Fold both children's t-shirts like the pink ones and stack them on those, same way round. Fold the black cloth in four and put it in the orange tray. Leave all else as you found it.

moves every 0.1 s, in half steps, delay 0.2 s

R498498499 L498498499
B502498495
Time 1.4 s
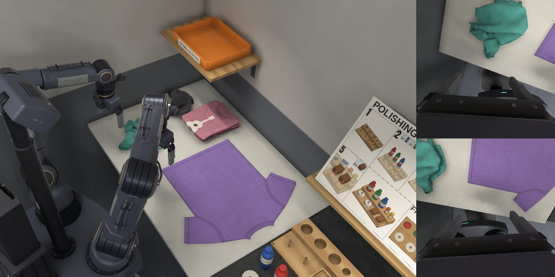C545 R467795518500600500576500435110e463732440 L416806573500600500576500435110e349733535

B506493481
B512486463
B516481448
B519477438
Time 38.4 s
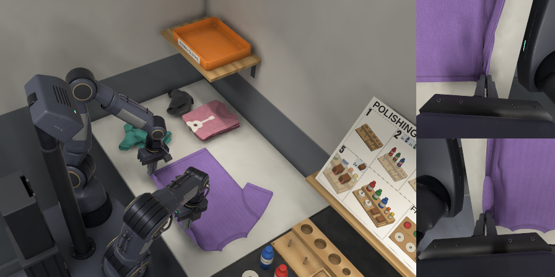C545 R494830467486599491582517554004e471733410 L456842536486598490418482446003e407731534

R541496527491500516500 L510494507491500516500
R541498527489500515500 L510496507489500515500
R540504528489500515500 L510498507488500517500
R537510525490500513500e545524557 L510500507488500517500
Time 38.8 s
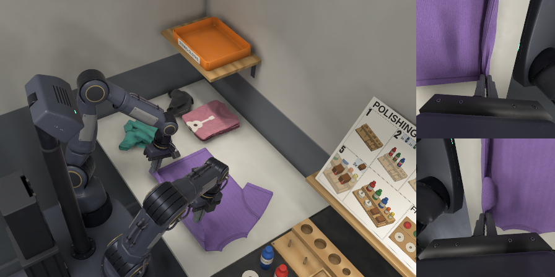C545 R503828472475595483580530552004e481734421 L459841537474595483421468448003e416734535

R534512522490500513500e543526556 L508500506489500515500
R532514523492500514500 L507500505489500515500
R529518519492500514500 L507502505492500514500
R523522517492500514500 L507504505492500514500
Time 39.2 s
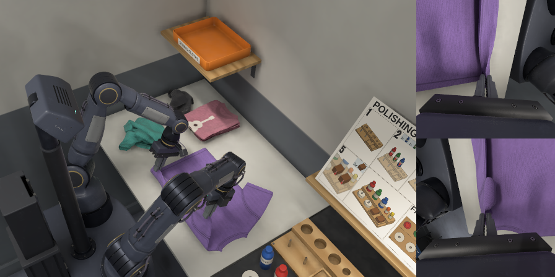C545 R511830478465591476576542550004e492739433 L461841539463589475425455451003e425738537

R519522512490500513500 L503504503492500514500
R514522508493500512500 L501504503492500514500
R510522507493500510500 L502504501493500512500
R507520505494500508500 L502504501493502510500
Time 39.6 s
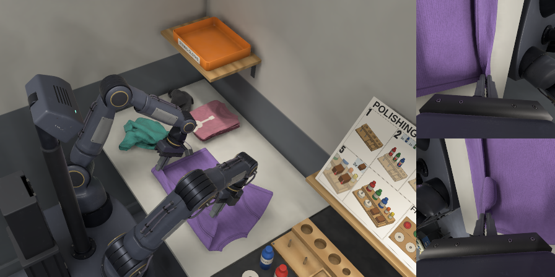C545 R516836482455584470570554546004e502748444 L463842540453583469431444455003e434743539

R503518503494500508500 L500504500494500508500
R500516500494500508500 L498504499494500508500
R500512500 L498502499495500507500
hold
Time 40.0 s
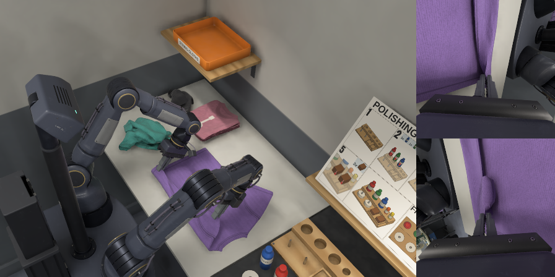C545 R518839482450580467567560544004e505752447 L463843540448578466434438457003e437746540

R498500499500500500500
hold
hold
R498498499
R500502500 L500500500
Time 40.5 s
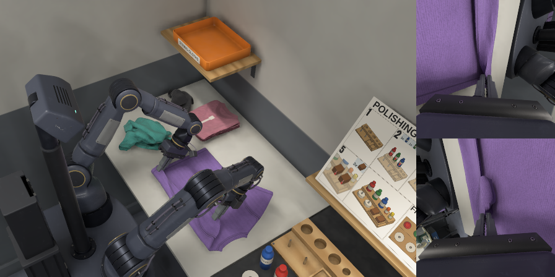C545 R518841482449579466566561544004e507754449 L464844540446577464436436458003e439747541

R505506504 L502504501
R508512506 L503506503
R508512506 L505506504
R505510504
R503506503 L502502501
